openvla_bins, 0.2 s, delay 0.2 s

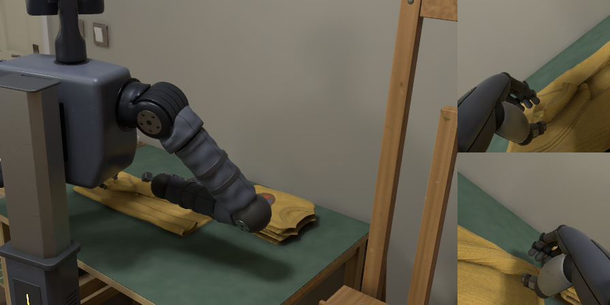R -75 150 1795, 28 69 67, 57 -68 46, 30, tips 15 26 124, 21 72 126, 4 70 125, -13 73 123, -29 74 110. L -390 92 1899, 30 65 70, -56 71 -42, 30, tips 15 -25 124, 21 -70 126, 4 -72 126, -13 -71 122, -29 -73 110. Base. Camera 858, 3 -92 -38

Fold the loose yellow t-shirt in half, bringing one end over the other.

128 127 128 124 127 130 117 128 128 128 128 128 128 128 128 128 128 128 128 128 128 128 127 128 127 124 127 131 117 128 128 128 128 129 128 128 128 128 128 128 128 128 128 128 128 128 128
